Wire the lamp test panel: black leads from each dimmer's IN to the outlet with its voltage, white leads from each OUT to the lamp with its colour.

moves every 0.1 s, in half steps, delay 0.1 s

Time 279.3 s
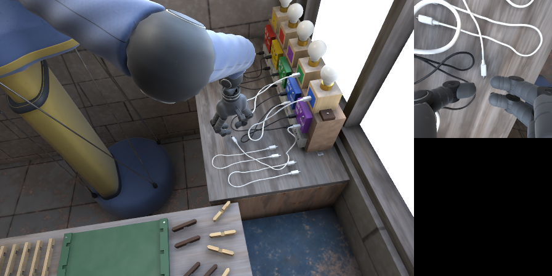C553 R505711414499600500407500464020t500478659i515520660m485520660e482559330

hold
R500508493503496501500
R504522484505492501500
R507536473506488503500
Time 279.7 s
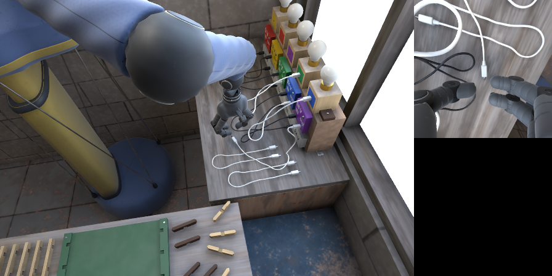C553 R505713413499600501408500462020t500478659i515520660m485520660e482559330

R509542472509486504500
R506540478508490502500
R503532489504494500500
R498522497
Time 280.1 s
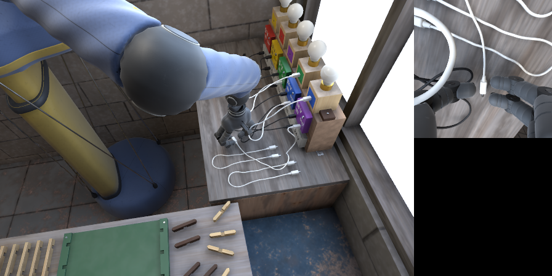C553 R507723408496600507411500454020t500478659i515520660m485520660e479563328

R498512501
R492504498500498500500
R484500493500494500500
R480498489500488500500
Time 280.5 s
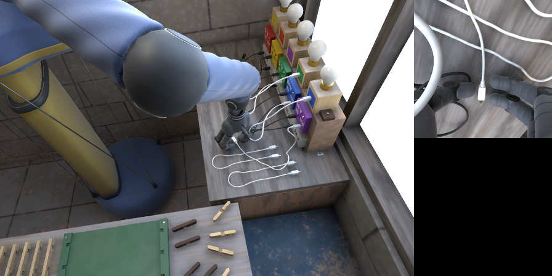C553 R506725407496600507412500452020t500478659i515520660m485520660e479564327

R477498488500486500500
R479498491500488500500
R483498494500492500500
R492500498e492510493
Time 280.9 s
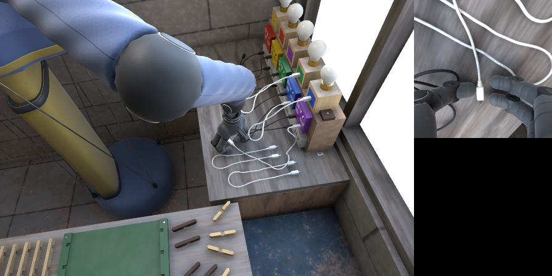C553 R503725405495600507417500445020t500478659i515520660m485520660e478564326

R498504501e494516497
R501504502e498512501
R502502503e502506503
Re502504503
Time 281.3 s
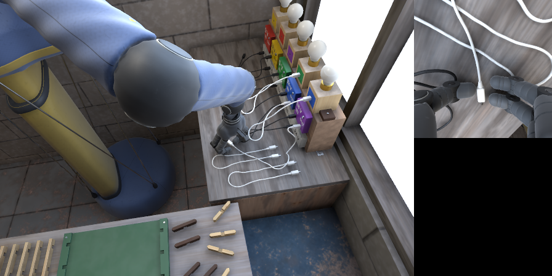C553 R503726405495600506417500444020t500478659i515520660m485520660e477566325

R498500501
hold
Ri500501501
R498500501500498500500t500504500i500497501m500496500
R499500503500488500500t500505500i500496501m500495500
R500498504500476500500m500495500
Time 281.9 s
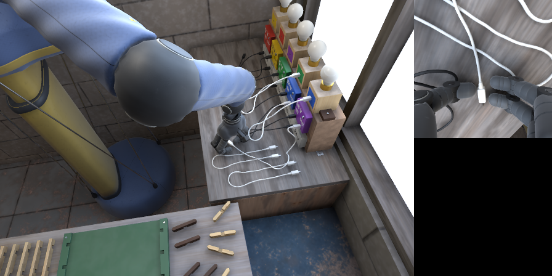C553 R503726405495600506418500443017t500480659i515519659m485519660e477566326

R500498504500472500500t500504500i500496501m500495500
R502498503500474500500t500504500i500496501m500495500
R501498502500482500500t500498500i500496501m500501500
Ri500495500m500501499
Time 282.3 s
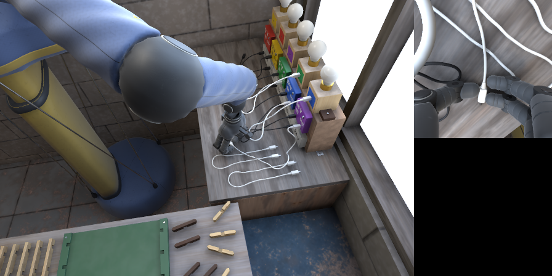C553 R503726405494600505429499430008t500484659i515514660m485515661e478566327

Ri500495500m500501499
Ri500495500
Ri500495500
Rt500504498i500498499m500498499
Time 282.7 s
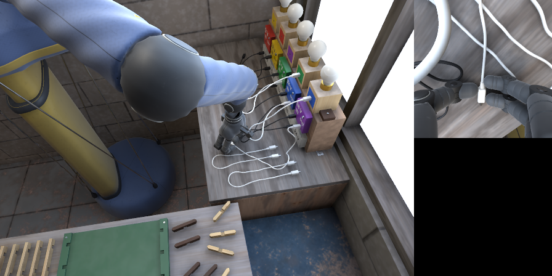C553 R503726405494600505431499427009t500481659i515509660m485515660e478565327

Rt500512494i500494496m500492496
Rt500518490i500489493m500487493
R497498502t500518490i500487492m500486493
Rm500486493
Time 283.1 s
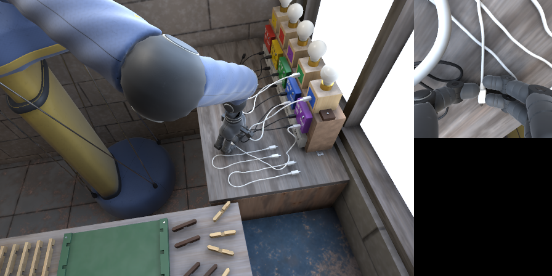C553 R503726405494600505431499428005t500484658i515509659m485514659e479566327

Rt500517489i500486492
Rm500486493
Rt500518489
R497498499
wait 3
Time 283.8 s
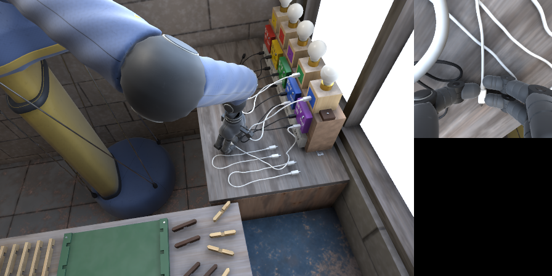C553 R503726405494600505431499428004t500485658i515509659m485513659e478566327

R494488501
R490476503
R482452508
R474430515500502500500
R472410523500510500500e484464477
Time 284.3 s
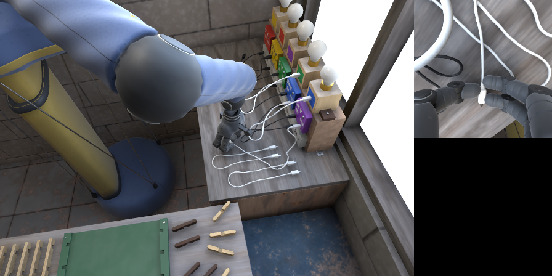C553 R501719406494600505431500428004t500485658i515509659m485513659e475562323

R472404532500520500500
R478408545500536500500
R483416554498550501500
R490424559498560501500
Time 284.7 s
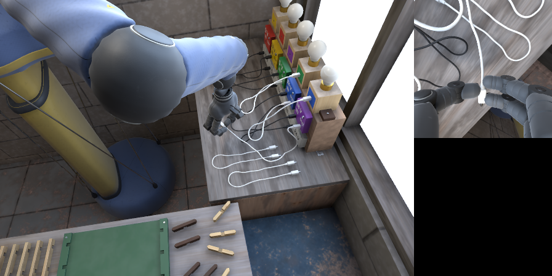C553 R496702412496600506421501439004t500485658i515509659m485513659e473557320

R494432561501566502500e517484518
R496440562501570502500
R501442562500572500500
R505448562500572500500
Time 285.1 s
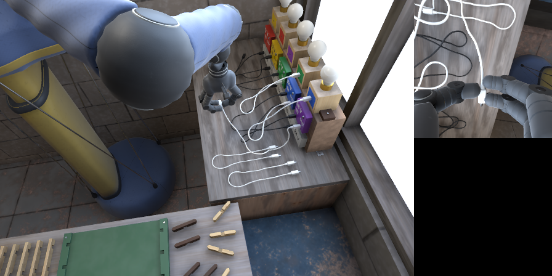C553 R495688425499600508401500483004t500485658i515509659m485513659e477553324

R514452561500574500500e535490540
R520456560500574500500e539486547
R526458561500574500500
R532464560501572502500
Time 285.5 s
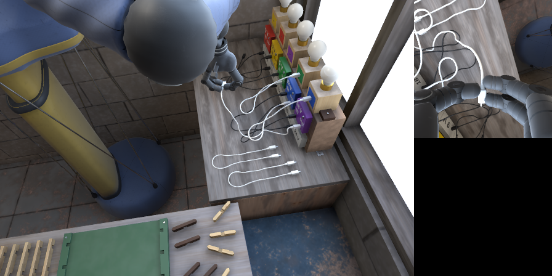C553 R500677439504600507410500543004t500485658i515509659m485513659e487551335

R541468559500572500500
R550472559500572500500e540494562
R554476559500570500500e539488560
R562478556500566500500
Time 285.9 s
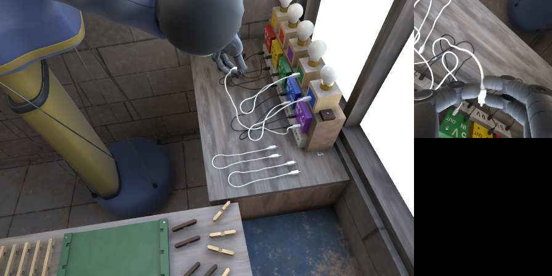C553 R508671450506600505439500579004t500485658i515509659m485513659e494550345

R573482555499560498500
R583494549499548498500
R592504539499534498500e525504552
R597512528499518498500e519504542
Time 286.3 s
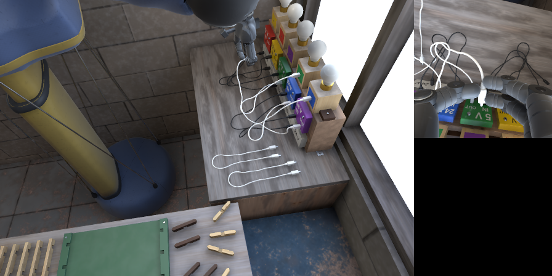C553 R524669461507600502478500598004t500485658i515509659m485513659e502549359

R596514519501506497500e516510539
R580512511e511510528
R562510508e508508523
R537506504
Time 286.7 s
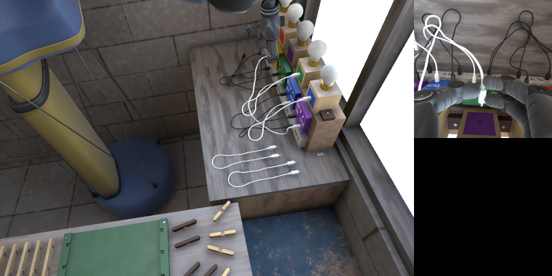C553 R545672465507600501487500599004t500485658i515509659m485513659e506550369

R523496503
R505502501
hold
hold
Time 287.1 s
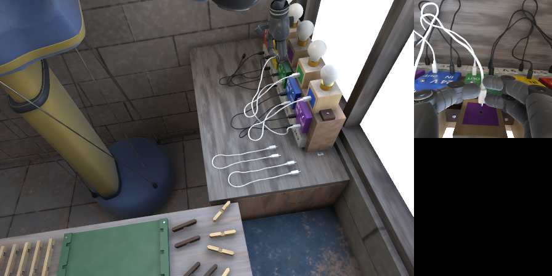C553 R551673466507600501487500599004t500485658i515509659m485513659e507550371

hold
R500498500500502500500
R504496500
R508496502501500502500
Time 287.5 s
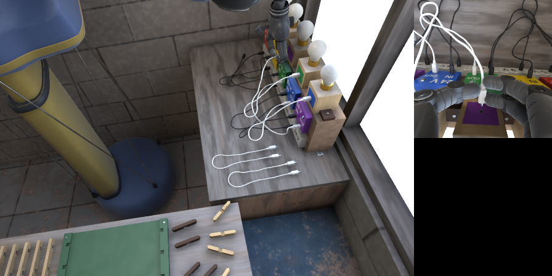C553 R552673466508600501487500599004t500485658i515509659m485513659e507551371

R509496504
R508496502498500501500
R508496502
R509496504
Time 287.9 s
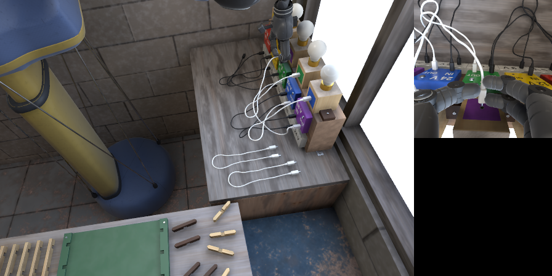C553 R554673466506600501487500599004t500485658i515509659m485513659e508551372

R508496502
R508496502
R511496503
R514496504
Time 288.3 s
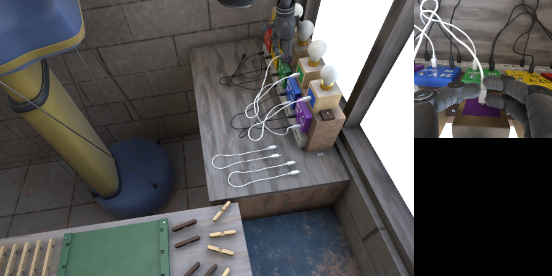C553 R556673467506600501487500599004t500485658i515509659m485514659e508551374

R515496503
R515496503
hold
hold
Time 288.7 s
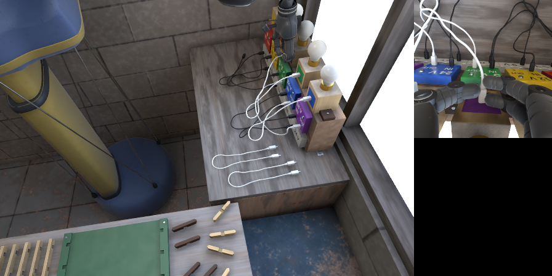C553 R557673467506600501487500599004t500485658i515509659m485514659e508551375

R498498501500500500500
hold
hold
hold
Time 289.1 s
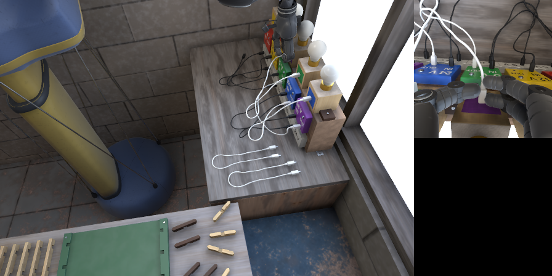C553 R557674467506600501486500599004t500485658i515509659m485514659e508551374

R496496500
hold
hold
hold
hold
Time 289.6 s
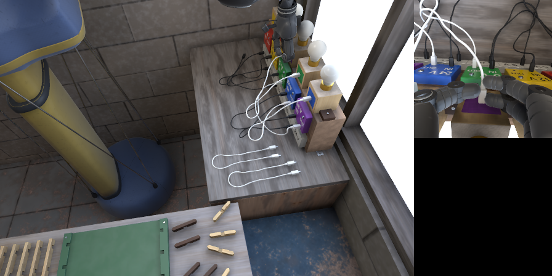C553 R557673467506600501486500599004t500485658i515509659m485514659e508551374

Rt500516490i500487493m500487494
Rt500508495i500496497m500494497
Rt500498500i500507500m500503500
Rt500493501i500512501m500507501
R497496502t500492501i500512501m500507501
Ri500508501m500506501
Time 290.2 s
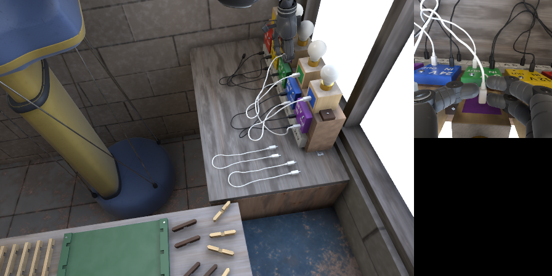C553 R557673467506600501487500599017t500479659i515518660m485519660e508551374

Rt500498500i500502500m500502500
hold
R498496501
R503496501t500501500m500499500
R502494499500502500500
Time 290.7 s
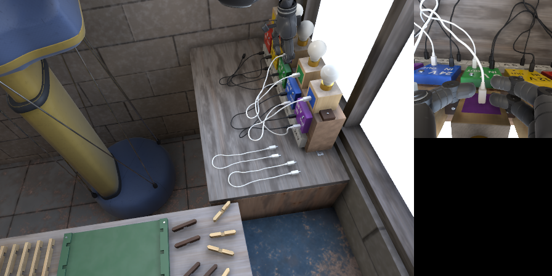C553 R557673467506600501487500599022t500477659i515521660m485521660e508551374

R495492499
R487484498
R482472497
R473458485
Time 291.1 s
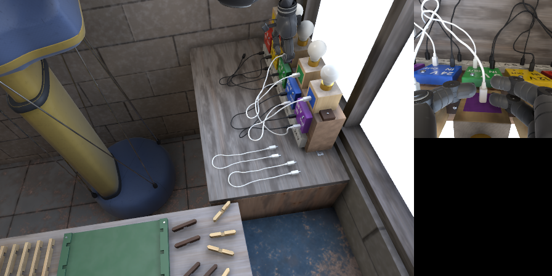C553 R556672466506600501487500599021t500478659i515521660m485521660e508550373

R462442466
R459438441e476458433
R467446415501498502500
R477462396e455458410
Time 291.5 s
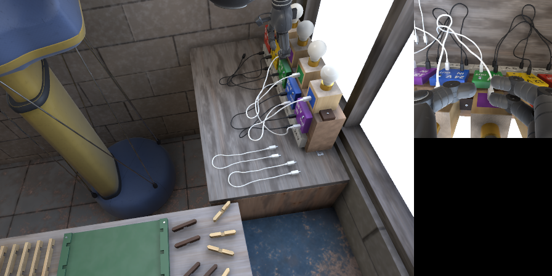C553 R550662459507600501488500599020t500478659i515521660m485521660e504544363

R486476383499498503500
R495482383499498503500
R499488378498498504500
R502492379498496504500e445500421
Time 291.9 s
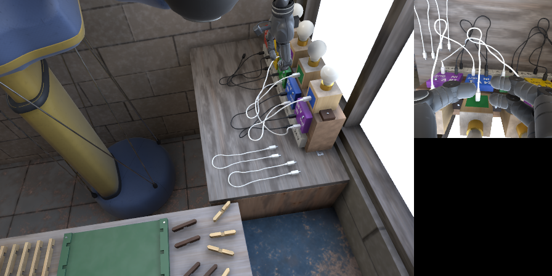C553 R547656432505600501486499599020t500478659i515521660m485521660e490539339

R503496381499496503500e444500426
R506502381499496503500e447508436
R507510380499496503500e448514442
R514518384499496503500e455512450
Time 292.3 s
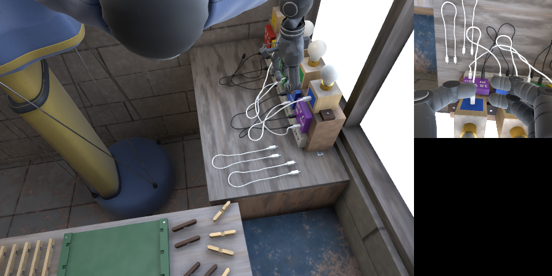C553 R548656409503600502483499598020t500478659i515521660m485521660e480539327

R517530389498496501500e464512461
R519544397497496502500
R521564407
R524580426498498501500
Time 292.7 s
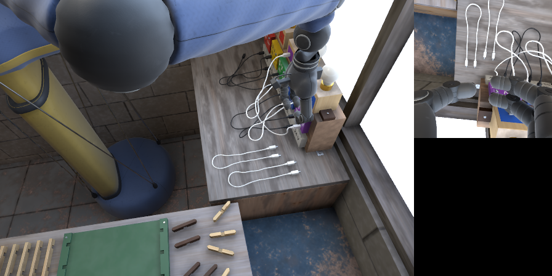C553 R552663385501600501480499598020t500478659i515521660m485521660e472541318

R525594447498496501500
R522606466e529534530
R521610484499498498500e535540537
R519608496499498498500e539546544
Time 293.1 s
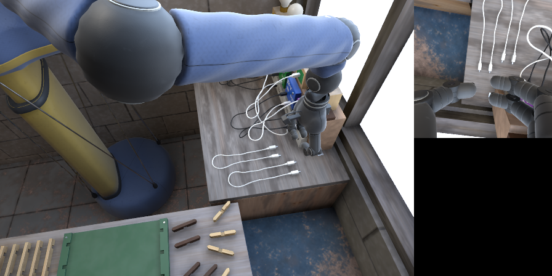C553 R558687371499600501478499597020t500478659i515521660m485521660e476550323

R515606503e540546549
R513590506e535550545
R507566505e520546530
R503538505
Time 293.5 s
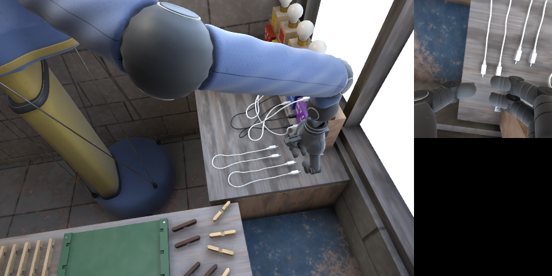C553 R561706371498600501477499597020t500478659i515521660m485521660e482557330

R499512505
R498498504
hold
hold
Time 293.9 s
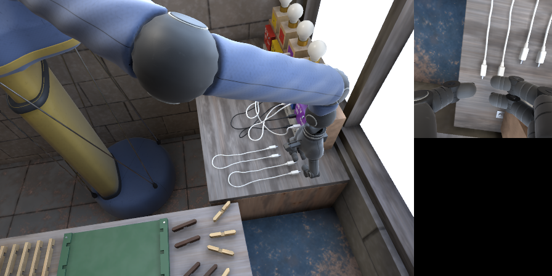C553 R562712371499600501477499597020t500478659i515521660m485521660e483560331

hold
R490508499501500497500
R480520498501500495500
R469534495502500492500
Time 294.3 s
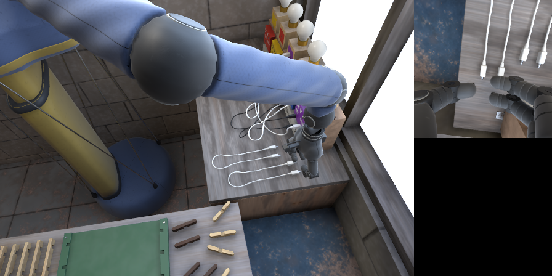C553 R561713371500600501477499597020t500478659i515521660m485521660e483560331

R466542494501500490500
R474540494
R483532498501500495500
R494520501
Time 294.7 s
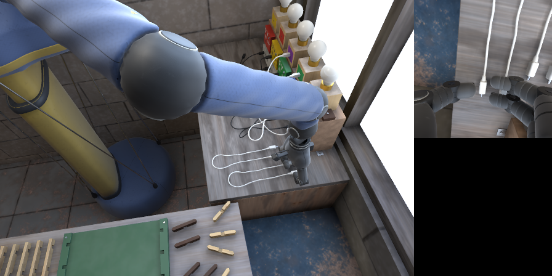C553 R556722370505600502477500597020t500478659i515521660m485521660e479564327

R496512498500502500500
R499504494500504500500
R499500487500508500500
R500498479500512500500
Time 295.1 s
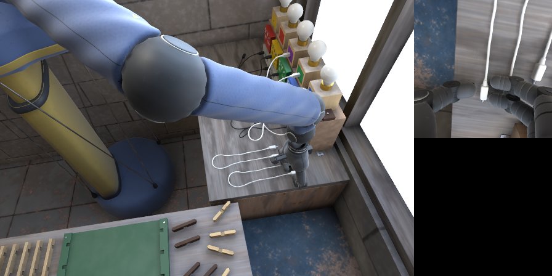C553 R556725369506600502480499598020t500478659i515521660m485521660e478566327

R500498477500512500500
R499498478500512500500
R500498484499510498500
R499500494
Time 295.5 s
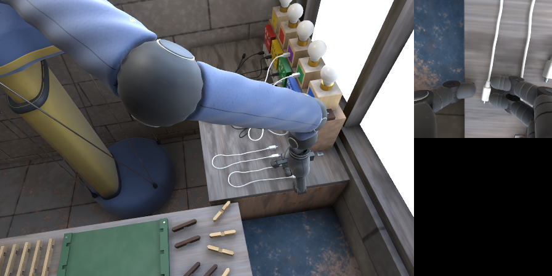C553 R556725364506600501488499599020t500478659i515521660m485521660e477566325

R498502501
R499504505500500500500
R497502506
R496500505
